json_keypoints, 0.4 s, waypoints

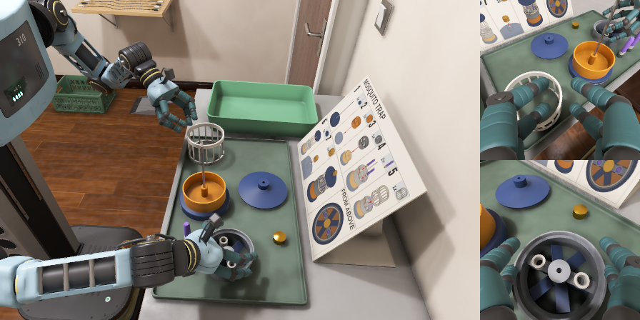R 617 -255 53, 56 56 -61, 71 -71 0, 94, tips 19 -55 131, 19 55 131, -19 63 128, -19 -63 128. L 468 69 142, 65 -47 -60, -59 -81 0, 24, tips 19 20 131, 19 -20 131, -19 -20 131, -19 20 131. Base. Camera 629 -642 673, -1 73 -68, 100 4 4
{"right": {"points": [549.1, -323.0, 126.0, 576.2, -215.0, 53.5, 656.9, -296.0, 53.1], "thumb": [18.6, -55.4, 131.3], "index": [18.6, 55.1, 130.9], "middle": [-18.6, 63.3, 128.5], "ring": [-18.6, -63.3, 128.2]}, "left": {"points": [389.8, 126.1, 213.7, 454.7, 51.3, 142.4, 480.7, 87.1, 142.2], "thumb": [18.6, 20.1, 130.9], "index": [18.6, -20.4, 131.2], "middle": [-18.6, -20.3, 131.1], "ring": [-18.6, 20.4, 131.2]}, "base": [0.0, 0.0, 0.000]}

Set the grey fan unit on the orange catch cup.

{"right": {"points": [545.3, -317.1, 175.3, 574.9, -209.6, 102.7, 653.7, -293.0, 102.2], "thumb": [18.6, -55.3, 130.8], "index": [18.6, 55.5, 130.9], "middle": [-18.6, 33.3, 132.5], "ring": [-18.6, -33.3, 133.2]}, "left": {"points": [390.0, 126.2, 213.6, 454.7, 51.1, 142.3, 481.1, 87.4, 142.0], "thumb": [18.6, 20.3, 131.0], "index": [18.6, -20.8, 131.3], "middle": [-18.6, -20.5, 131.3], "ring": [-18.6, 20.6, 131.3]}, "base": [0.3, 0.0, 0.000]}
